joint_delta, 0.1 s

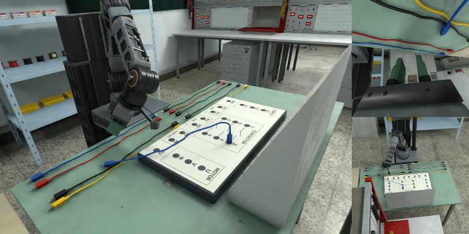R joints 27 19 108 -32 75 -47, 351 -257 85, -48 -32 -82, 57 -82 0, 28. Torso joints 341. Base. Camera 906 -589 431, -59 66 -46, 76 64 -5

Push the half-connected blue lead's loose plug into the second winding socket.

R499510490497504501500 B500500500
